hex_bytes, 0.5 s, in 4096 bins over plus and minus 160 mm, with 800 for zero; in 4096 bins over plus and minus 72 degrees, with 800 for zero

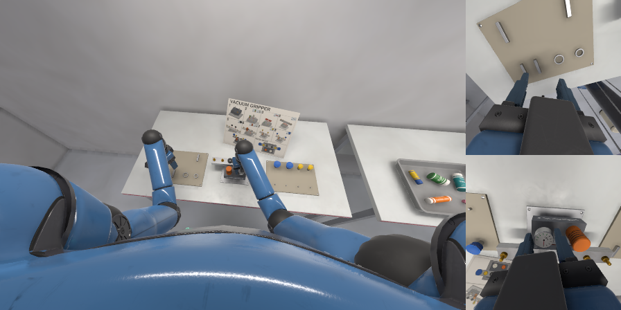R 47 780 365, 0 100 0, -99 0 -15, 44. L -337 751 397, 0 100 0, 81 0 -58, 59. Base. Head 6 59. Camera 894, 0 86 51, 100 0 0

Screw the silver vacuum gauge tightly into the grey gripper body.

7FE80180B8018027F9FFF8008008008008008005F9800800800800800
